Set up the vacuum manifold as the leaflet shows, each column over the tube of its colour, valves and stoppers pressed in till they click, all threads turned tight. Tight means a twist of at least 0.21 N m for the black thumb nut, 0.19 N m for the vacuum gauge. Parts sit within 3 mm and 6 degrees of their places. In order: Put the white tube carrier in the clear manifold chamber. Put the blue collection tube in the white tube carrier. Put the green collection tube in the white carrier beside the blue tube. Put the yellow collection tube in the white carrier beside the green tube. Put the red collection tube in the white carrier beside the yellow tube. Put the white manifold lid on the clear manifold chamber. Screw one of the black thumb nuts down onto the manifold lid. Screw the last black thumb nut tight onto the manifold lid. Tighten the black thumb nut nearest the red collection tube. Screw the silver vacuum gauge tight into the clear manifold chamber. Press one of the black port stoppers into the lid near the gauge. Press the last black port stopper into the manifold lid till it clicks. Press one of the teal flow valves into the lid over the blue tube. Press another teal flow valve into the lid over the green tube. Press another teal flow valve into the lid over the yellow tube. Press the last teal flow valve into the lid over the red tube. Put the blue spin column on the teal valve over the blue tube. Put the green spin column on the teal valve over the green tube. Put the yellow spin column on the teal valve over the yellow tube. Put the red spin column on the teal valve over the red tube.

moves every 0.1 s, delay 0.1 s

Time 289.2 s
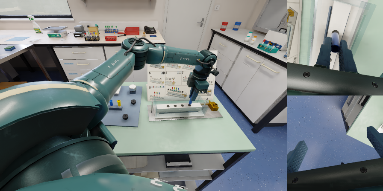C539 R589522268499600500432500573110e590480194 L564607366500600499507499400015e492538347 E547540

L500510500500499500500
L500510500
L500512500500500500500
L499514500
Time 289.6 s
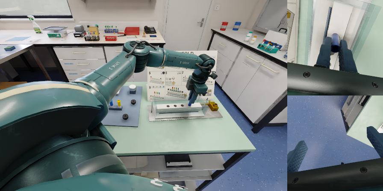C539 R589522268499600500432500573110e590480194 L564612366500600499507499400015e493541347 E547540

L499512500
L500509501
hold
hold
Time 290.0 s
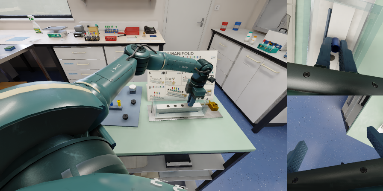C539 R589522268499600500432500573110e590480194 L564616366500600499507499400015e493543347 E547540

L500500500
hold
L500500500500500500517
hold
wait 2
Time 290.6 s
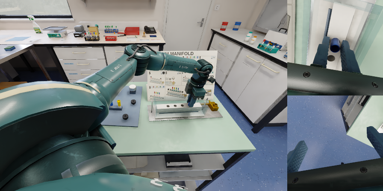C539 R589522268499600500432500573110e590480194 L564616366500600499507499400031e493543347 E547540

L500498500
L500489500
L497479500
L481475500e478481507
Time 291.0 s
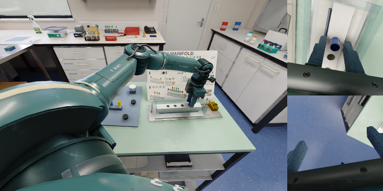C539 R589522268499600500432500573110e590480194 L564614366500600499507499400032e493542347 E547540

L462476501500501500500e458480511
L447482503
L439489503499501500500
L435492503499502501500
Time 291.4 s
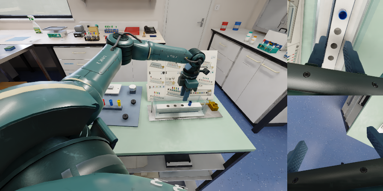C539 R589522268499600500432500573110e590480194 L549604367500600500506500400032e477534351 E547540

L435493502
L435494502500502501500
L436496502
L435499503
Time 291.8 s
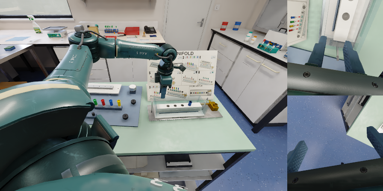C539 R589522268499600500432500573110e590480194 L521600368500600500503500400032e448534350 E547540

L435502503499502500500
L436504503
L436505502500501501500
L437506502500502501500
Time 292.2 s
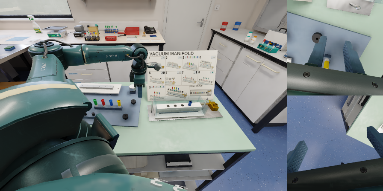C539 R589522268499600500432500573110e590480194 L489601370500600500501500400032e418541336 E547540

L437506502
L437505502500501501500e467516463
L436505503500501501500
L436506503500502500500
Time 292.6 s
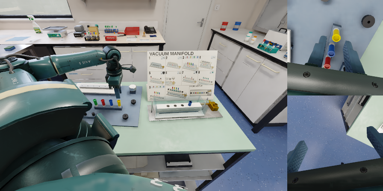C539 R589522268499600500432500573110e590480194 L461603371500600500499500400032e402548319 E547540

L436506502
L436505503500501501500e484508469
L438506503500501501500e488508473
L440507503500502500500e491505478
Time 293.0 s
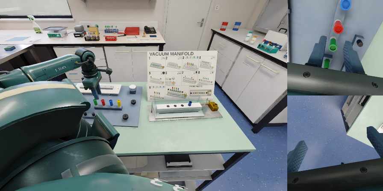C539 R589522268499600500432500573110e590480194 L432605372500600500497500400032e395552305 E547540

L446509502e494502484
L464516501e497502491
L485524501e500503499
L496524501e501503502
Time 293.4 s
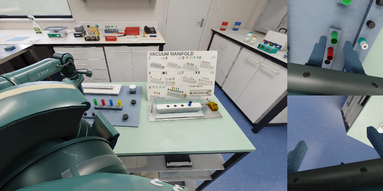C539 R589522268499600500432500573110e591480194 L413612373500600500495500400032e393553300 E547540

L500519501e501502502
L501511500e501503502
Le500501500
hold
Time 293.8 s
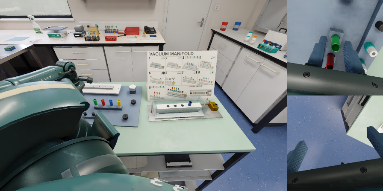C539 R589522268499600500432500573110e590480194 L412618373500600500495500400032e393554301 E547540

L500500500
L500500500500500500468
hold
L500500499
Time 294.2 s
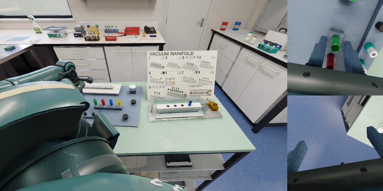C539 R589522268499600500432500573110e590480194 L412618373500600500495500400027e393554300 E547540

hold
hold
hold
L500499500
L500490500
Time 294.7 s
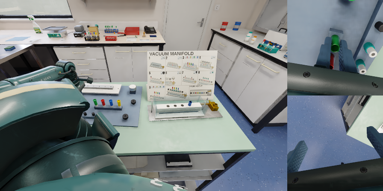C539 R589522268499600500432500573110e590480194 L412618372500600500495500400015e393554300 E547540

L502479500
L512467499e500496502
L525460499e502497507
L539463499499499501500e505497514
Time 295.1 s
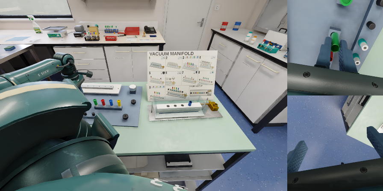C539 R589522268499600500432500573110e590480194 L416607372500600500495500400015e393552300 E547540

L550471498499498500500
L557482498
L560491497500499500500
L561495497500498500500
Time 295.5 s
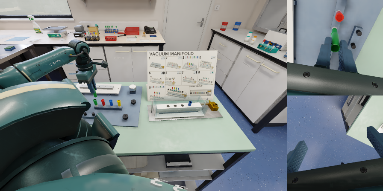C539 R589522268499600500432500573110e590480194 L439596371499600500497500400015e396550308 E547540

L562496497
L562495497500499499500
L560495497500498499500
L562495497
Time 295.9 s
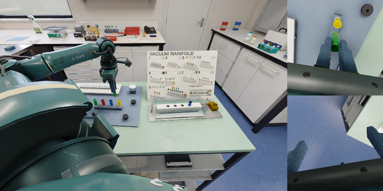C539 R589522268499600500432500573110e590480194 L469594370499600500500500400015e408544327 E547540

L561495498500499500500
L561495498500499500500
L562495497500498499500e546485529
L560496497
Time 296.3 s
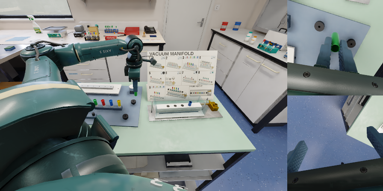C539 R589522268499600500432500573110e590480194 L494592369499600499502499400015e422540339 E547540

L561497498501499499500
L562502497500499500500
L561505498500498500500
L560507498
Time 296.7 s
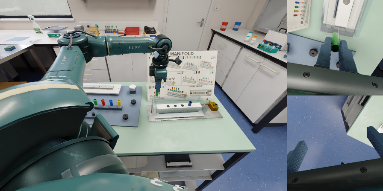C539 R589522268499600500432500573110e590480194 L524593367499600499504499400015e451534350 E547540

L560510497501499499500
L556514497501499499500
L549518498500499499500e549504497
L534520500500499499500
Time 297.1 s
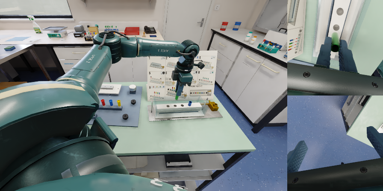C539 R589522268499600500432500573110e590480194 L546598366499600499506499400015e470535352 E547540

L518519501
L506511501
hold
hold
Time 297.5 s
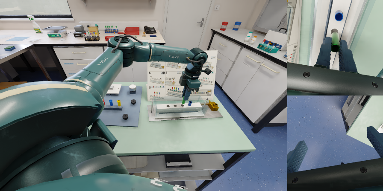C539 R589522268499600500432500573110e590480194 L554604365500600499507499400015e481537350 E547540

hold
L500504501
L500508501
L500510501
